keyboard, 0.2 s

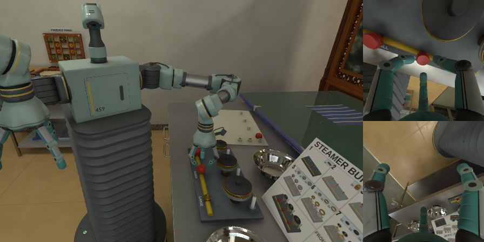R -348 325 441, 0 100 0, 82 0 57, 142, tips 0 -82 147, 71 41 147, -71 41 147. L 101 547 720, 0 100 0, 84 0 -55, 44, tips 0 30 146, 26 -15 146, -26 -15 147. Base. Camera 641, 1 45 89, 100 -2 0

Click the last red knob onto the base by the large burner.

L> d20 r34 w20
